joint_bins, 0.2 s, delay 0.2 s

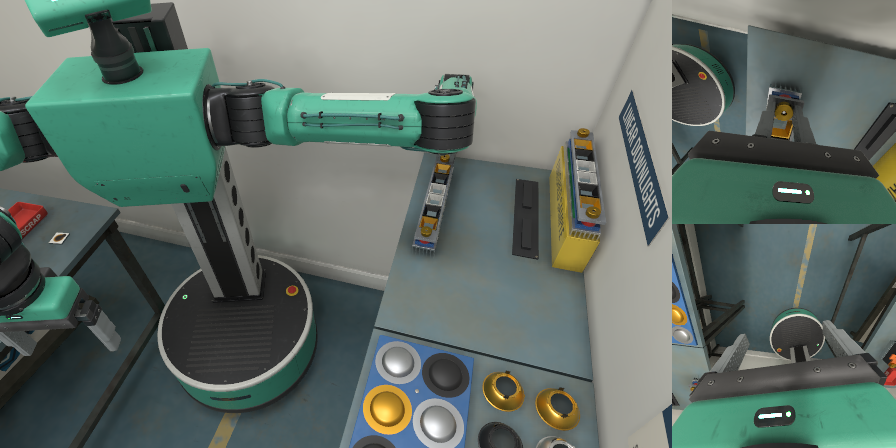R joints 109 11 -90 82 -72 96 -108, 577 39 1115, 0 0 -100, 0 -100 0, 110. L joints 111 62 91 104 -95 -70 -4, -96 727 866, 1 0 -100, 32 95 1, 26. Torso joints 585. Base. Camera 880 430 1633, -69 -2 -72, 3 100 -6

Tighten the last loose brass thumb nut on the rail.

128 128 128 128 128 128 128 255 131 128 127 129 129 130 40 53 128 128 128 128
